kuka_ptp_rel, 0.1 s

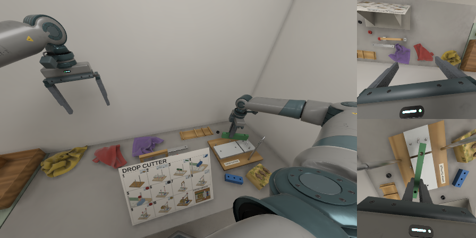R joints 61 85 -78 99 85 -73 -40, 457 -614 964, 0 1 -100, -82 58 0, 16. L joints 106 20 -87 74 -78 102 -124, 682 99 1285, 0 0 -100, 0 100 0, 128. Torso joints 836. Base. Camera 131 -42 1571, 68 -35 -65, -46 -89 0

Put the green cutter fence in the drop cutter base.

R: PTP_REL {A1 0.18, A2 -1.06, A3 -0.90, A4 -0.06, A5 -0.53, A6 0.59, A7 -3.06}
R: GRIP(6.7)
